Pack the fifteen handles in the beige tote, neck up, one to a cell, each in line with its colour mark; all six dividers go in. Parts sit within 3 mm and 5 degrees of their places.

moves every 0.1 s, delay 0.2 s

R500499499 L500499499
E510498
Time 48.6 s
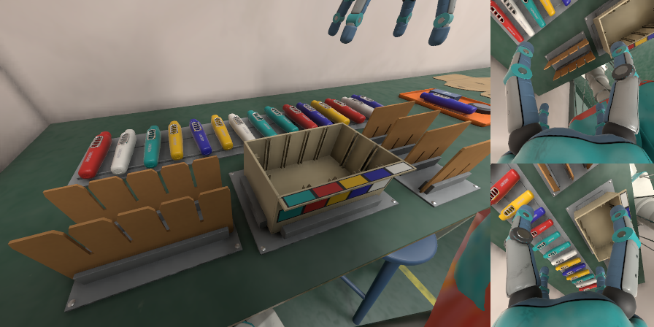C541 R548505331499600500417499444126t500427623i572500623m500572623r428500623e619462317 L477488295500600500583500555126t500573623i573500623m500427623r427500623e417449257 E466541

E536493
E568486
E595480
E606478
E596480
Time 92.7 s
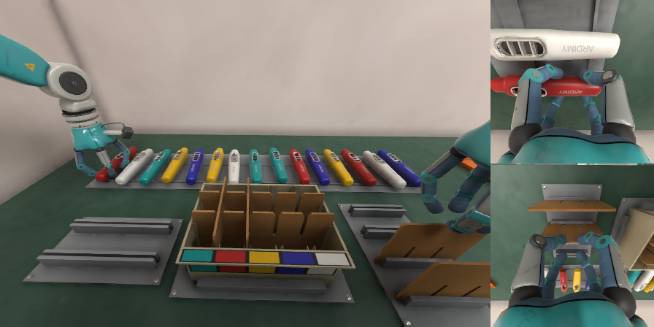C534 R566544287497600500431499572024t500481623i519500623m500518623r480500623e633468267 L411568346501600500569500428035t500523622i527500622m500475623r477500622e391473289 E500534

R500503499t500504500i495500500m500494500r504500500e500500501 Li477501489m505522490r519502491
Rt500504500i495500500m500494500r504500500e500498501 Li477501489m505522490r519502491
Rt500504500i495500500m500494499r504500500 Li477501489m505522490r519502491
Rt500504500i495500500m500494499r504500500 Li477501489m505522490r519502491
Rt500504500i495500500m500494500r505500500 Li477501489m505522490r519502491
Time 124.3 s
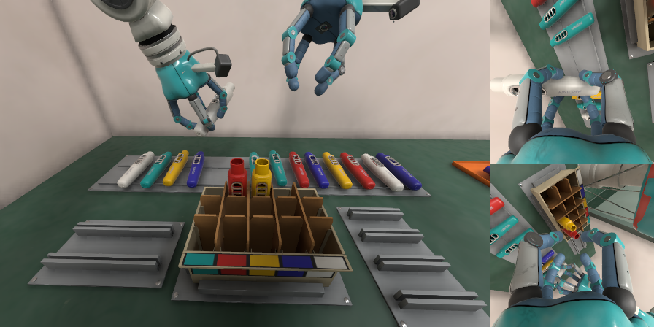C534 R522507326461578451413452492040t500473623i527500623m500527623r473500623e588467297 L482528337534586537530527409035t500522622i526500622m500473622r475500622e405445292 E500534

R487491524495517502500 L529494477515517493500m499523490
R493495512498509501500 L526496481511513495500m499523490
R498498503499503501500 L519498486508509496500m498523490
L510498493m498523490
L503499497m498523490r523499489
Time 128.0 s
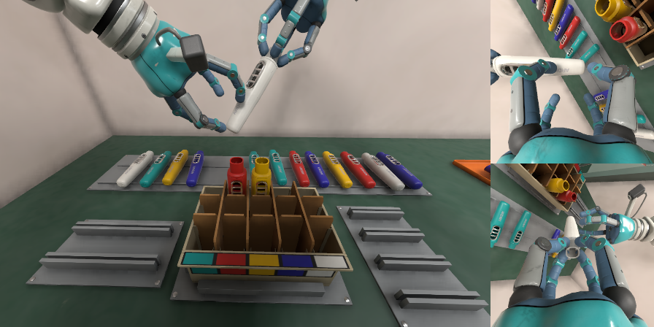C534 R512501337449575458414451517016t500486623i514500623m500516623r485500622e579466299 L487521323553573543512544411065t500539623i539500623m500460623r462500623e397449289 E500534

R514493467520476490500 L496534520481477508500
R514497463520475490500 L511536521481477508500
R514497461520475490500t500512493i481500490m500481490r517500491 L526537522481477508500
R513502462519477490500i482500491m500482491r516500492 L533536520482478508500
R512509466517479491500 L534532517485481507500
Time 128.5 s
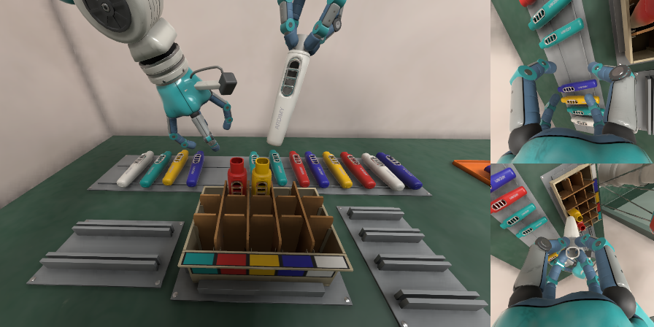C534 R520498321479594474411471464016t500486623i514500623m500516623r485500622e590453296 L483539333524592531545517412064t500539623i539500623m500461623r461500623e409450294 E500534

R510514469515481492500 L531528516487483505500
R506520478510487495500 L525522513489486504500
R503523487505493497500e503504500 L518516510492490503500
R501515494 L509508506496494502500
L502502502
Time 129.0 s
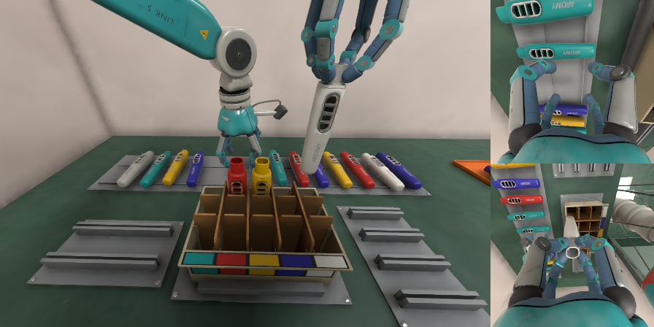C534 R526507307497600497426496433016t500486623i514500623m500516623r485500622e597449292 L499556342507599510569502428064t500539623i539500623m500461623r461500623e440470299 E500534

R499499498500500500500
hold
R500500499 L501499500t500496500i496500500m500504500r504500500
R501506499498502500500 L506504500t500495500i495500500m500505500r505500500
R501515499497503500500 L513510498t500495500
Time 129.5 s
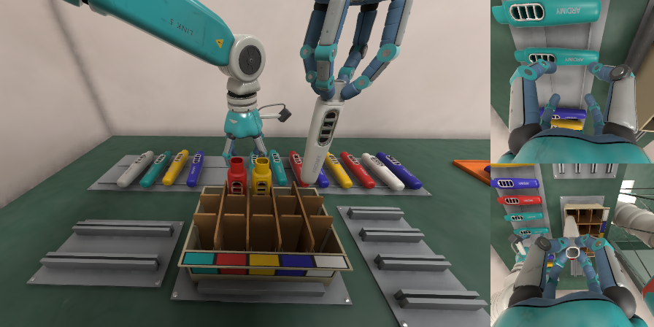C534 R526509306498600498427497431016t500486623i514500623m500516623r485500622e597450292 L501557343505600508572502430064t500539623i539500623m500461623r461500623e445475298 E500534

R501528500498502500500 L515518498t500495500i495500500m500505500r505500500
R501538500 L513522498t500495500i496500500m500505500r505500500
R500543499 L508522498500500500500t500495500i496500500r505500500
R500542498 L503517499t500495500i496500500m500505500r505500500
R500533499 L500509500t500495500i496500500m500504500r505500500
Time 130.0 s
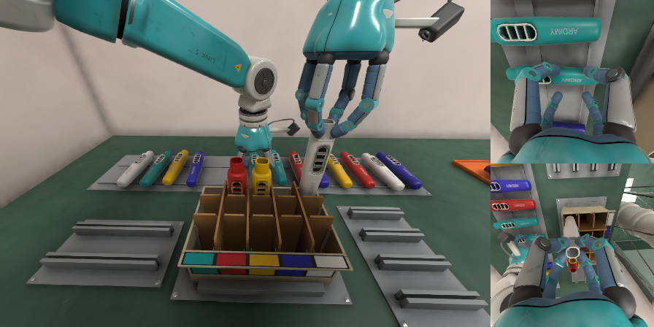C534 R526526306498600495425495434016t500486623i514500623m500516623r485500622e597460294 L507567342505600508572501430047t500530623i531500623m500469623r469500623e455484294 E500534

R500523499 Lt500495500i496500500m500504500r505500500
R500511499 Lt500495500i501500500m500499500r505500500
Lt500501500r502500500
R501500499500500499500i481499490m501480489r517499491 L500499499t500494498i490500497m500510497r509500497
Rt500513493i479499488m501478487r519499489 Lt500488494i480500493m500521492r517500492
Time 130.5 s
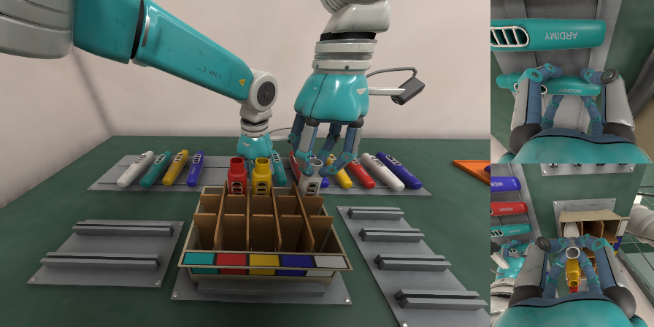C534 R526537306498600495425495434016t500486623i514500623m500516623r485500622e596467295 L508570343505600508572502430042t500525624i530500623m500470623r474500623e456487293 E500534

Rt500515492i477499486m501476485r521499487 Lt500482491i475500489m500526489r524500488
Rt500516491i476499485m501475484r522499486 Lt500483492i477500490m500523490
R500500499t500512494i481499490m500481490r517499491 Lt500484493r522500490
Rt500504498i493500497m500493497r506500497 Lt500485493
R500501499t500499500i501500500m500501500r499500500 L499497499r521500490
R501501499t500498500i502500500m500502500r498500500 L499491499
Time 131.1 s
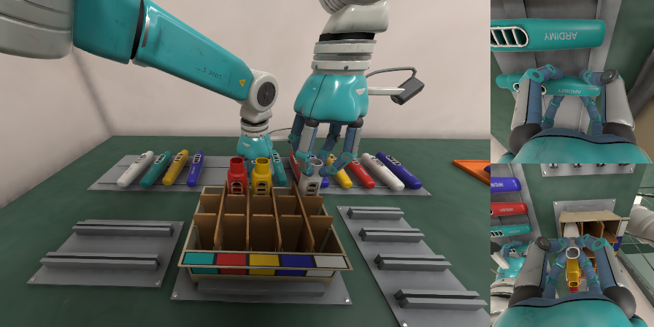C534 R526537306499600495425496434016t500486623i515500623m500516623r485500622e596466295 L508570342505600508572502430036t500523622i527500622m500474622r476500622e456487293 E500534

Rt500497500i503500500m500503500r497500500e500497500 L498483500501501500500
R500498499t500496500i504500500m500504500r496500500 L493473500504504499500
R500495499t500490500i511500500m500510500r488500501 L486465499507507497500
R499483501499501501500i509500500m500508500r491500501 L477461497510511495500
R499471504496501502500r494500501 L471461496512514495500
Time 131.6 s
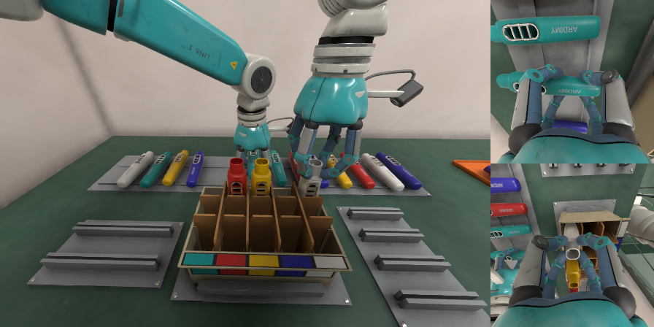C534 R526538306499600495425495434028t500480623i520500624m500521623r479500623e595466295 L504560342508599513568504427036t500523622i527500622m500474622r476500622e446476298 E500534

R496465514487506506500 L469461495514516494500
R492464526476512511500 L468461494514517494500e448459494
R490467533471515514500 L469462493514517494500e451462489
R490470534472517513500 L472463492515517494500e451471485
R490471533476521509500 L481466489515517494500
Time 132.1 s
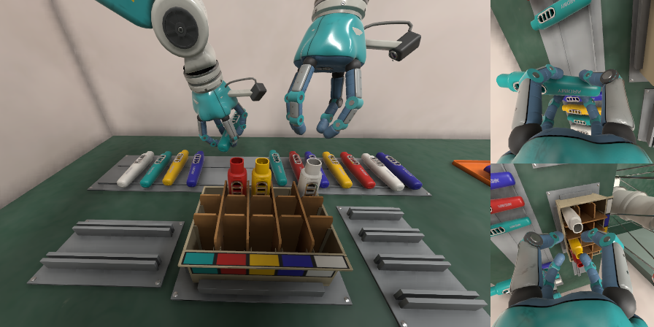C534 R523520316482592466419466452039t500474623i527500624m500527623r473500623e594465296 L488539341526591533545519413036t500523622i527500622m500474622r476500622e418452297 E500534

R489472532480525506500 L491472485515517494500
R490471533486528504500 L505478482516517494500i478501490r521501490
R492473531490528503500 L515485479515517494500i478501490r521501490
R493478525493523502500 L523491477514516494500i478501490r521501490
R494484517496517502500 L527495478513514495500i478502490r521501490
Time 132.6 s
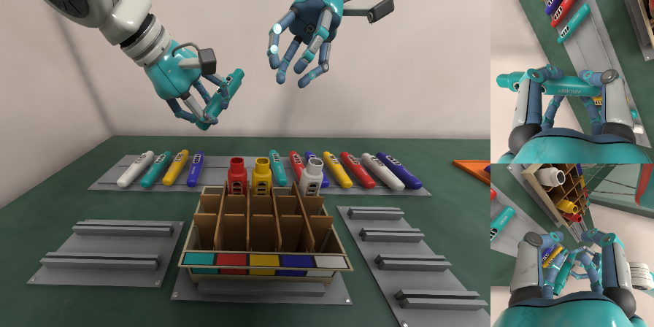C534 R517505334451573453415447506040t500474623i527500624m500527623r473500623e583467299 L486525333549575545520541411036t500523622i527500622m500474622r476500622e400449290 E500534

R497491509498509501500 L524497482510511496500i478502490m499522490r521501490
R500496503499503501500 L519498487507507497500i478502490m499522490r521502490
Re500497500 L510498493504504498500i478502490m499522490r521502490
L503499497i478502490m499522490r521502490
Li478502490m499522490r521502490
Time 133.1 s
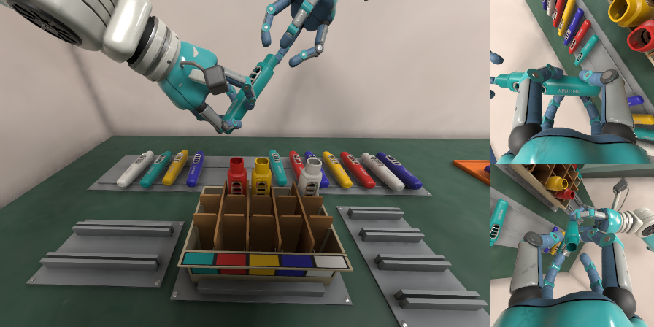C534 R515500339442570458419446523040t500474623i527500624m500527623r473500623e581465299 L497523325562563547508554416036t500523622i527500622m500474622r476500622e399459292 E500534

Li478502490m499522490r521502490
Li478502490m499522490r521502490
R498501498t500505500i494500500m500495500r506500500 Li478502490m499522490r521502490
R495505497500501500500 Li478502490m499522490r521502490
R492507496t500505500i494500499m500495500 Li478502490m499522490r521502490
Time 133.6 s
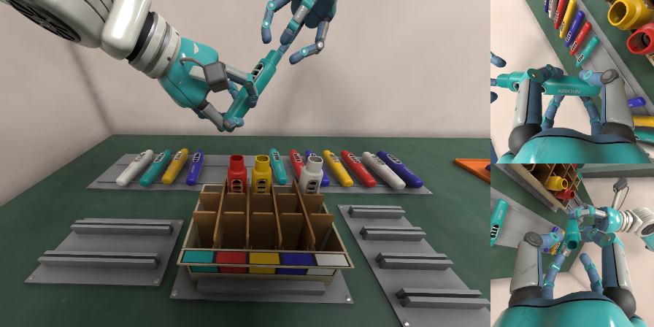C534 R515500339442570458419446522038t500474623i526500624m500526623r474500624e581464299 L497523325562563547508554416036t500523622i527500622m500474622r476500622e399458292 E500534

R492508495t500505500i493500499m500495500r506500499 Li478502490m499522490r521502490
R494506495500500501500t500505500i494500500m500495500r506500500 Li478502490m499522490r521502490
Rt500505500i495500500m500495500 Li478502490m499522490r521502490
R500499498t500505500i495500500m500495500r505500500 Li478503490m499522490r521502490
Rt500505500i494500500m500495500r506500500 Li478503491m499522490r521503491
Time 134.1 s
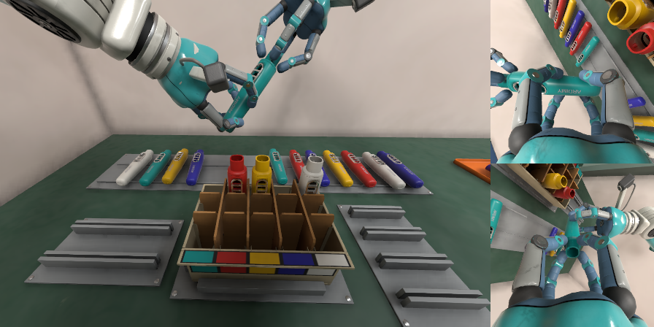C534 R512504337441569458419446523022t500483623i517500624m500519623r483500623e582466299 L497523325562563547508554416036t500523622i527500622m500474622r476500622e399458292 E500534

Rt500500499i499500500m500495500r501500500 Li478503491m499522490r521503491
Rt500506497i490500495m500491496r510500495 Li478503491m499522490r521503491
Rt500512493i481500489m500482490r519500489 Li478503490m499522490r521503490
Rt500518490i475500483m500476484r525500483 Lt500492497i488502496m499512496r511501496
R500498500m500477485r524500484 L501498499t500501500i499500500m500501500r501500500
Rt500516491i476500485r524500485 Lt500502500i501500500m500499500r499500500
Lt500502500i502500500m500498500r498500500
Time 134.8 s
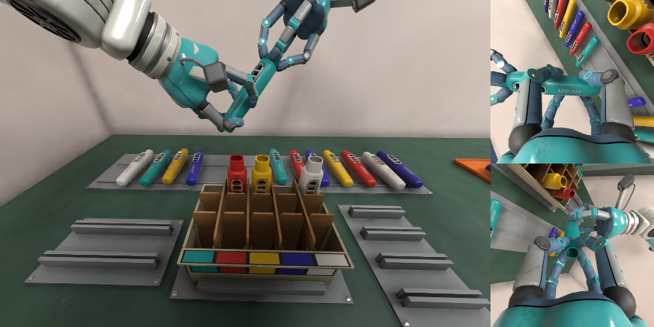C534 R511504337441569458419446523016t500486623i515500623m500515623r485500623e582467299 L497523325562563547508554416037t500523622i527500622m500473623r476500622e399458292 E500534

L497496497t500503500i503500500m500497500r497500500
L493492494t500509500i508500500m500492500r491500500
R501494498502498499500 L482489492498498501500t500513500i513500500m500488500r487500500
R502488496506494497500 L466488491495493503500t500510500i508500500m500492500
R497484490511488494500 L452492495492488505500i503500500m500496500r494500500
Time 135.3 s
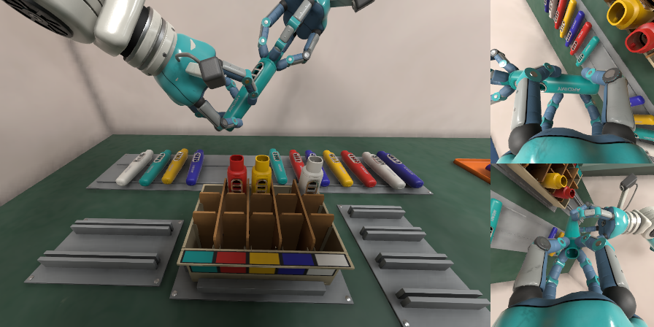C534 R512503338442570458419446523016t500486623i514500623m500515623r485500623e582466299 L495521323562563546508554416050t500531623i533500623m500467623r470500623e395456290 E500534

R488484481515482491500 L443501502488482507500e479475479
R479488473519478489500 L440508508485478508500e484475481
R472493467520477488500 L441511511483477508500e489479484
R468496464520476488500 L448515513482477508500
R466498463520476488500e472475496 L459522515481478508500
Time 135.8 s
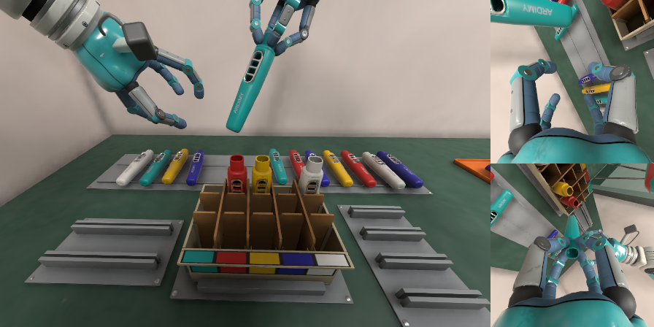C534 R507498330462585463411455489016t500486623i514500623m500515623r485500623e579457299 L470521324542577548526540412064t500539623i539500623m500461623r462500623e386445281 E500534

R466502464520476489500e469475494 L477532519479479507500
R467510464520477489500 L495540523478479507500
R474518471516482491500 L510545525478480507500
R485524483509490495500 L519547524480482507500
R494520493503496498500 L521540521484486506500
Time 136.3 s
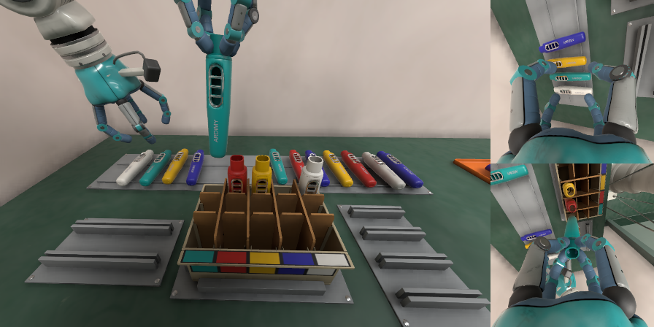C534 R490500311494599490422489439016t500486623i514500623m500515623r485500623e563444296 L452536334514596526557514419064t500539623i538500623m500461623r462500623e393446286 E500534

R499509497 L517529515488489504500
L510517509493493502500
R500498498500500500500 L504506503498497501500
hold
Ri476499485r523499486
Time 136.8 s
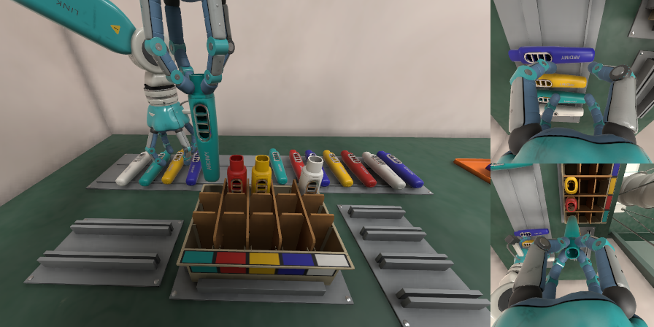C534 R486508306499600497428497431016t500486623i514500623m500515623r485500623e557446296 L460556343501600500575499433064t500539623i538500623m500461623r462500623e416466298 E500534

L499498500
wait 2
Ri477499485r523499486
Ri477499485r523499486 L500497499
Ri476499485r523499486
Ri476499485r523499486
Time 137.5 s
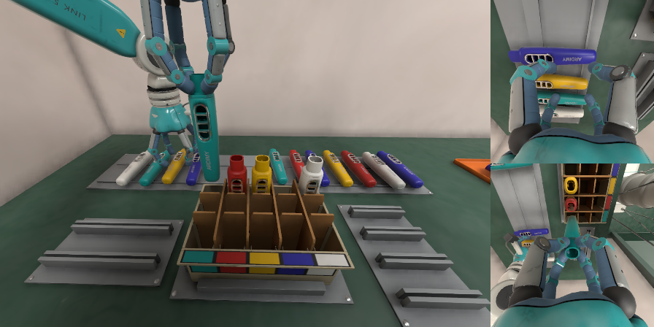C534 R486508306499600497428497431016t500486623i514500623m500515623r485500623e557446296 L460556343501600500575500434064t500539623i538500623m500461623r462500623e416466298 E500534

Ri477499485r523499486
R500500499i477499485r523499486 L501500500t500496500i496500500m500504500r504500500
R499508499501501500500i477499485r523499486 L506505500i495500500m500505500
R499518499502502501500i477498485r523498486 L512511499t500496500r504500500
R500529500502502501500i477498485r523498486e500513503 L515518499t500496500i496500500m500505500r504500500
R500538500i477498485r523498486e498517503 L514523499t500496500i496500500m500505500r504500500
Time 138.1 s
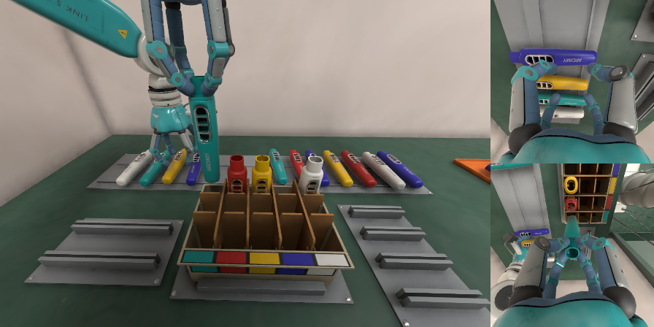C534 R486510306499600498427498431016t500486623i514500623m500515623r485500623e557447296 L461557343501600500575500434059t500536623i536500623m500464623r464500623e417467298 E500534

R500542499i477498485r523498486 L508522500t500496500i496500500m500505500r504500500
R500541498i477498486r523498486 L502518500t500496500i496500500m500505500r504500500
R500533499i477498486r523498486 L500509499t500496500i496500500m500505500r504500500
R500523499i477498486r523498486 Lt500496500i496500500m500505500r504500500
R500511499i477498485r523498486 Lt500496500i501500500m500499500r504500500
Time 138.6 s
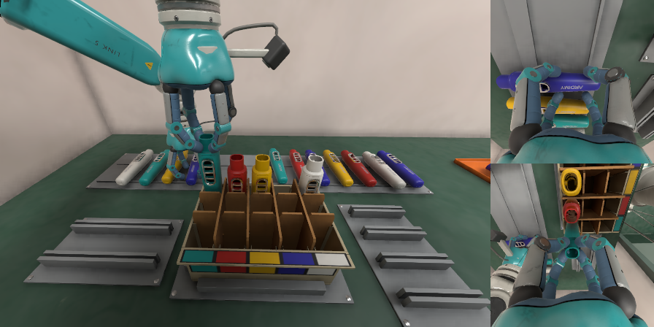C534 R486530306498600499426498433016t500486623i514500623m500515623r485500623e556457298 L467568344501600500575500434047t500530623i530500623m500470623r469500623e424475299 E500534

Ri477498486r523498486 Lt500496500r504500500
Ri477498486r523498486 Lt500498500r504500500
Ri477498486r523498486 Lt500498499i494500499m500507498r504500499
Ri477498486r523498486 Lt500491496i484500495m500517494r513500495
Ri477498486r523498486 Lt500485493i476500491m500524490r521500490
R501500499t500512494i482498490m500482490r518498490 Lt500484493i476500490m500524490r522500489
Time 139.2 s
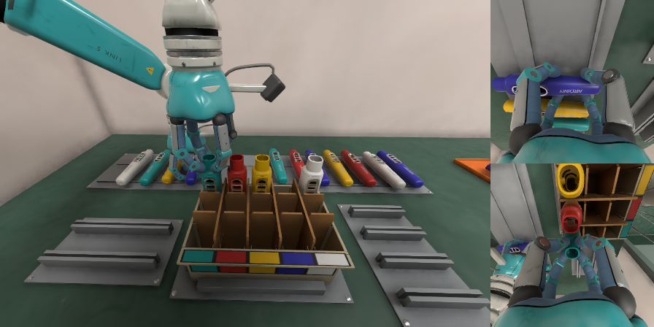C534 R486536306498600499426498433015t500486623i514500623m500515623r485500623e555461298 L466569343501600500575500434042t500526623i530500623m500471623r474500623e424476299 E500534

Rt500504498i493499497m500494497r506499497 Lr521500490
R500501499t500499500i501500500m500501500r499500500 Li478500490m500522490
R500501499t500498500i502500500m500502500r498500500
Rt500497500i503500500m500503500r497500500
R501499499t500496500i504500500m500504500r496500500
R501494499t500490500i512500500m500510500r489500500 L500497500
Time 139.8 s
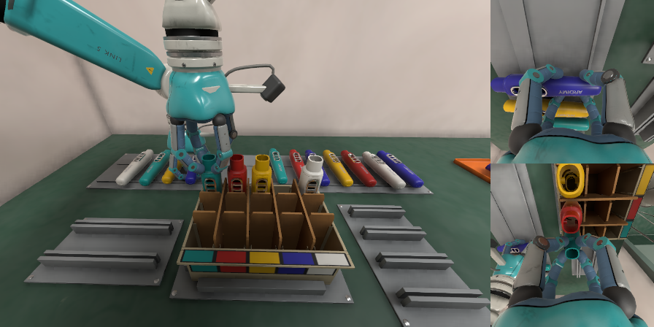C534 R486536307498600499426498433020t500483623i516500623m500517623r483500623e555461298 L466569343501600500575500434036t500524622i527500622m500475622r476500622e424476299 E500534

R503480499498500500500t500492500i513500500m500508500r491500500 L500487499501501500500
R509465500495501502500i508500500r494500500e516482500 L501474499502503499500
R524459501485506505500t500498500i502500500 L505459497507508497500e484463498
R538459505476511507500 L509448494513515494500
R542463513473514507500 L511443493517519492500i478501490m499522490r520501490
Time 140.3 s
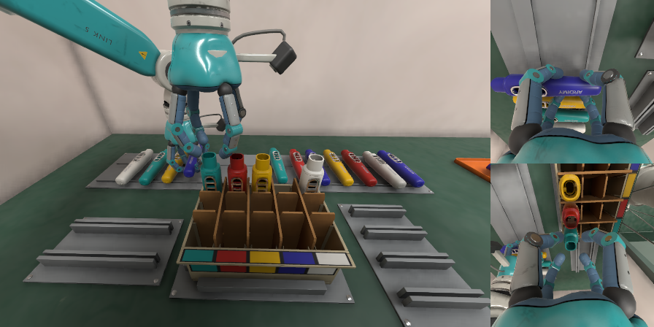C534 R489526306496600493425492434038t500474623i528500623m500526623r474500623e559456298 L467561343502600503572501431036t500524622i527500622m500475622r476500622e422471299 E500534

R538468521473517506500 L512446491518522492500i478501490m499522490r520501491
R531471531476522506500 L515449490519523492500i478502490m499522490r520501491
R526474539481528506500 L520455486519523491500i478502490m499522490r520502491
R522477545484532507500 L526464482519523491500i478502490m499522490r520502491
R517479547487533508500e507505500 L530473479519523491500i478502490m499522490r520502491
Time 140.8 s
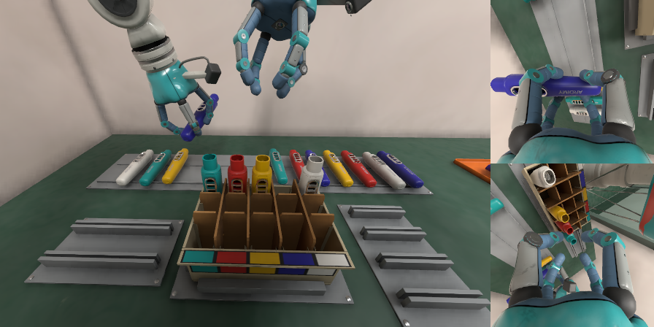C534 R509507321470583453411457481039t500474623i527500623m500526623r474500623e580461299 L476531339526591533539521410036t500524622i527500622m500475622r476500622e406446292 E500534

R512484539490527506500e502502501 L535483476518522492500i478502490m499522490r520502491
R509488528493518505500 L537491474517520492500i478502490m499522490r520502491
R504494514497509503500 L532496478513516493500i478502490m499522490r520502491
L522497485510511495500i478502490m499522490r520502491
L511498492506506498500i478502490m499522490r520502491
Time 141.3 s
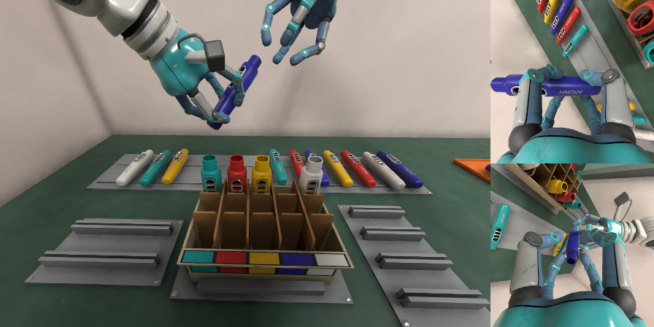C534 R515500339442570458418449526039t500474623i527500623m500526623r474500623e581463299 L494523327554572543510546412036t500524622i527500622m500475622r476500622e402451292 E500534

L503499496i478503490m499522490r520502491
Li478503490m499522490r520503491
Li478503490m498522490r520503491
Li478503490m498522490r520503491
Li478503490m498522491r520503491
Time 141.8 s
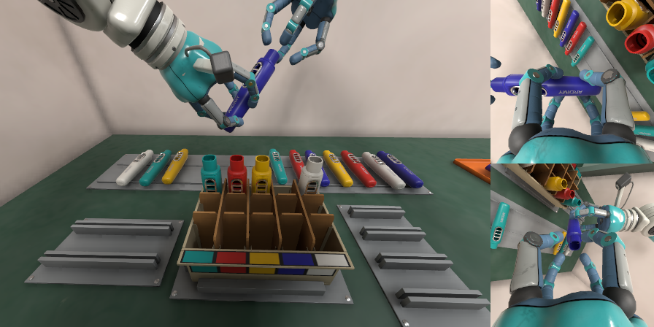C534 R515500339442571459418449526039t500474623i527500623m500526623r474500623e582463299 L497523325558569544506550414036t500524622i527500622m500475622r476500622e402453292 E500534

L500499499i478503490m498522491r520503491
L500500499i478503490m498522491r520503491
Li478503490m498522490r520503491
Li478503490m498522490r520503491
Li478503490m498522490r520503491
Li478504490m498522490r520504491
Rr501500500 Li478504490m498522490r520504491
R497500498t500504500i496500500m500495500r505500500 Li478504490m498522490r520504491
R493504497499499500500 Li478504490m498522490r520504491
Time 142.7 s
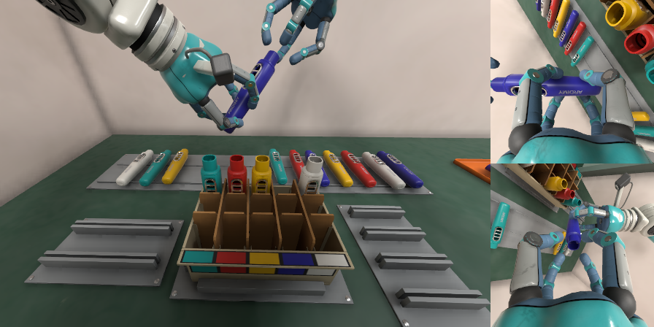C534 R515500339442571459418449526039t500474623i527500623m500526623r474500623e582463299 L497523325558569544506550414035t500524622i527500622m500475622r476500622e402454293 E500534

R490507496t500504500r505500500 Li478504490m498522490r520504491
R491508495t500504500i496500500m500495500r505500500 Li478504490m498521491r520504491
R494505495t500504500i496500500m500495500r505500500 Li478504490m498521491r520504491
Rt500504500i496500500m500495500r505500500 Li478504490m498521491r520504491
R499499498t500504500i496500500m500495500r505500500 Li478504490m498521491r520504491
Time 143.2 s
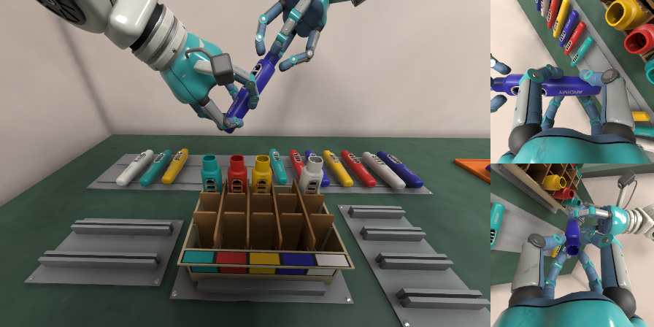C534 R511503338443570457418449526026t500480623i521500623m500520623r481500623e580465299 L497523325558569544506550414035t500524622i527500622m500475622r476500622e402454293 E500534

Rt500504500i496500500m500495500r505500500 Li478504490m498521491r520504491
Rt500504500i496500500m500495500r505500500 Li478504490m498521491r520504491
Rt500499500i496500500m500500499r501500500 Li478504490m498521491r520504491
Rt500504498i495500498m500494497r506500497 Li479502490m498520491r520502491
R500498499t500510495i486500493m500484492r516500492 L501498500t500493497i489502496m499510496r510502496
Rt500516491i479500487m500477486r524500485 Lt500501500i500500501m500500501r500500501
Rt500512494i484500491m500482491r518500490 Lt500502500i501500500m500499500r499500500
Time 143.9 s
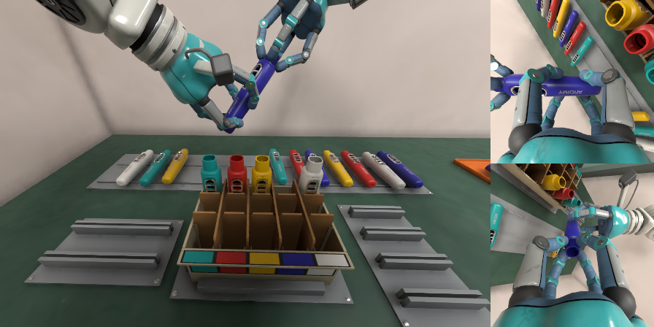C534 R511504338443570457418449526018t500484623i517500623m500516623r485500624e580465299 L497523325558569544506550414036t500524622i527500622m500475622r476500622e402454293 E500534

R500498499m500483491 L500498499t500503500i502500500m500498500r498500500
Rt500511495i485500492 L497495497t500503500i503500499m500497499r497500499
L493490494t500509500i509500500m500491500r490500500
R505496497503497499500 L483492496498496502500t500511501i512500500m500488500r487500501
R513493495506493497500 L471498502494489505500i509500500r490500501e491484492
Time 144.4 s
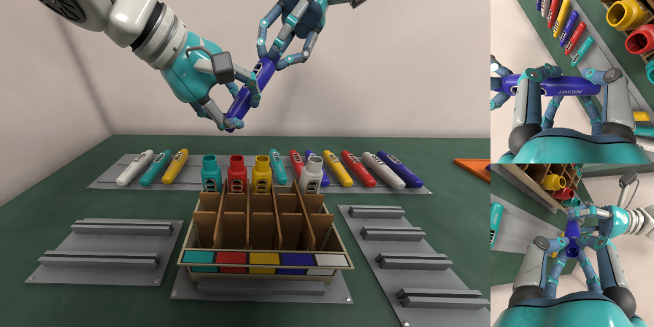C534 R511503338443570457418449526016t500485623i516500622m500514623r486500623e580465299 L497522324558569544506550414042t500527622i530500623m500472623r474500622e402453292 E500534

R522490491511487494500 L464511513490481507500i503500500m500495500e496486495
R528487486516481491500 L463525523487476509500m500499500
R525487479519477490500 L463533528484474509500
R516489473520475490500e521473490 L462534527483475508500
R502492466521475489500e514472490 L459535524481476508500i499500500
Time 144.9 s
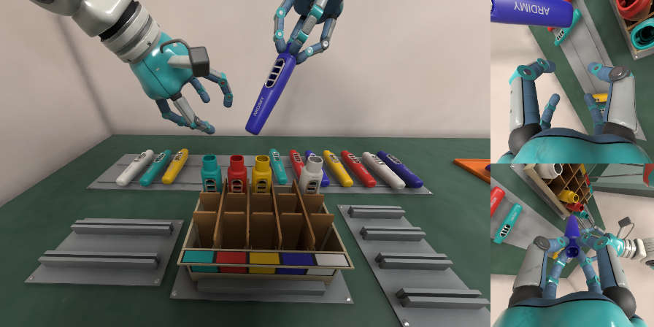C534 R520500334457581460411454502016t500485623i516500622m500514623r486500623e586459298 L481527330538580546524539411064t500538623i540500623m500461623r462500623e399448290 E500534

R490494461521476489500e504475493 L456535520479478508500
R482502458520476489500e495480496 L456534516478481507500
R479511457519476489500e487483499 L456533513477483506500
R483519465515482492500e486491501 L463527509480486505500
R490524479508490496500e491502503 L473519506486489504500
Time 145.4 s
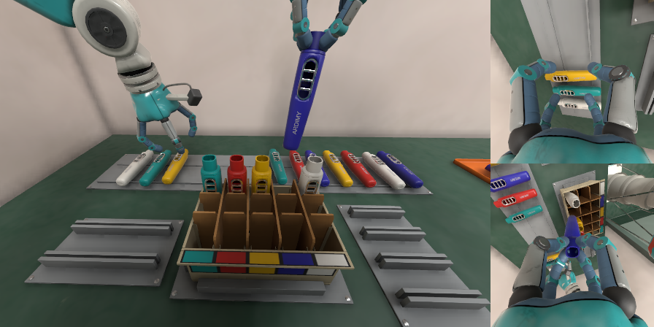C534 R520499316489598484417482447016t500485623i516500622m500514623r486500623e591445293 L458547342509597522557514419064t500538623i539500623m500461623r462500623e404455294 E500534

R497520491503495499500 L485511503492494503500
L494503501
R500500498500500500500
hold
hold
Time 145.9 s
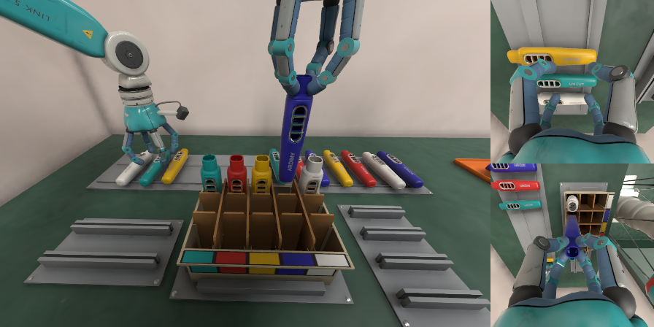C534 R516508306498600498428497431016t500485623i516500622m500514623r486500623e587444294 L445557345501600500569500428064t500538623i539500623m500461623r462500623e406466295 E500534

hold
hold
L501497499
hold
hold
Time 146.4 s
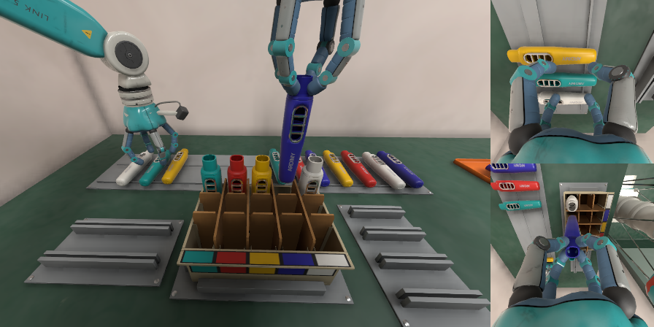C534 R516508306498600498428497431016t500485623i516500622m500514623r486500623e587444294 L445556345501600500569500428064t500538623i539500623m500461623r462500623e406466296 E500534

R500500499 L501500500t500499500r501500500
R500508499 L506504499t500495500i495500500m500505500r505500500
R500518499501499500500 L513510499
R500529499 L515518499t500495500r505500500
R499538499 L514523499t500495500i495500500m500505500r505500500
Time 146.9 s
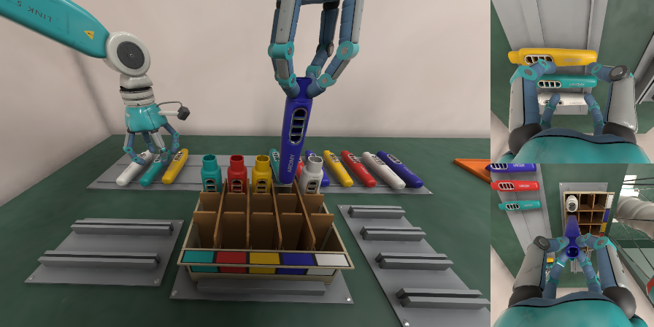C534 R516510306498600498428497431016t500485623i516500622m500514623r486500623e587445295 L446557345501600501569500428062t500537623i538500623m500462623r463500623e407466296 E500534

R499542499 L508522499t500495500i495500500m500505500r505500500
R500540499e493522505 L503517499t500495500i495500500r505500500
R500533498e496515503 L500509499t500495500i495500500m500505500r505500500
R500522499e497511502 Lt500495500i495500500m500505500r505500500
R500511499t500511494m500484492e499507501 Lt500495500i500500501m500499500r505500500
